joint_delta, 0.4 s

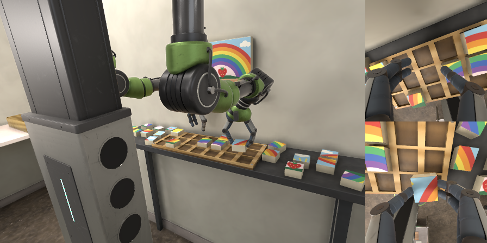R joints 8 -14 104 38 -97 76, 376 -194 84, 7 -2 -100, 13 -99 3, 45, tips 0 -33 145, 12 29 147, -12 29 147. L joints -16 4 87 35 -90 77, 480 54 87, 17 2 -98, -43 -90 -10, 59, tips 0 38 145, 12 -37 146, -12 -37 146. Torso joints 816. Base. Camera -329 -454 408, 77 57 -29, 57 -82 -10

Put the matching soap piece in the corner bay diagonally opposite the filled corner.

R293517486483653671485t500513498i500490498m500490498 L635457557364332173501t500500500i500500500m500500500
